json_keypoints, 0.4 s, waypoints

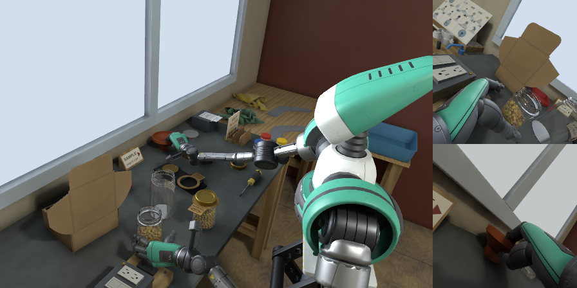R 693 -532 44, 52 -54 -67, 50 -45 75, 0, tips 15 36 124, 24 50 125, 5 50 124, -10 43 56, -22 42 51. L 509 94 89, 47 -80 -37, -86 -51 1, 96, tips 15 12 123, 21 -106 124, 4 -106 125, -13 -107 122, -28 -104 102. Base. Camera 232 819 862, 15 -86 -49, -97 -23 11
{"right": {"points": [631.6, -467.4, 123.7, 688.5, -527.7, 36.4, 698.4, -536.6, 51.3], "thumb": [15.3, 36.2, 123.9], "index": [23.8, 49.8, 124.6], "middle": [5.4, 50.3, 124.3], "ring": [-10.1, 42.6, 55.8], "little": [-21.9, 41.8, 50.9]}, "left": {"points": [453.6, 190.5, 133.4, 459.4, 64.9, 89.1, 559.5, 123.5, 88.0], "thumb": [15.1, 12.0, 123.1], "index": [21.1, -105.7, 124.2], "middle": [4.0, -106.2, 125.3], "ring": [-12.5, -106.9, 121.6], "little": [-28.1, -104.4, 102.2]}, "base": [0.0, 0.0, 0.000]}

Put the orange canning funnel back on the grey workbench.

{"right": {"points": [631.3, -467.3, 115.7, 688.2, -527.7, 28.5, 698.1, -536.6, 43.4], "thumb": [15.6, 50.2, 119.3], "index": [21.2, 41.2, 120.8], "middle": [5.7, 44.7, 121.5], "ring": [-10.6, 42.1, 56.3], "little": [-21.3, 41.0, 51.5]}, "left": {"points": [453.3, 190.4, 133.6, 459.4, 64.8, 89.2, 559.4, 123.6, 88.1], "thumb": [15.0, 11.9, 123.1], "index": [21.1, -105.6, 124.2], "ring": [-12.6, -106.9, 121.5]}, "base": [0.0, 0.1, 0.000]}
